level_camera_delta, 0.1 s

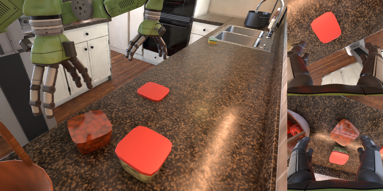R -182 257 347, 8 99 -12, 31 9 95, 126, tips 18 -74 147, 18 74 147, -18 74 147, -18 -74 147. L 28 282 682, -7 99 -9, -89 -11 -44, 126, tips 18 83 140, 18 -82 141, -18 -82 141, -18 82 141. Camera 1354, 3 58 82, 100 -5 0

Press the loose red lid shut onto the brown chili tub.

R497512510487473499500i500500500 L509521495491528500500t500499501i500499500m500499500r500501500
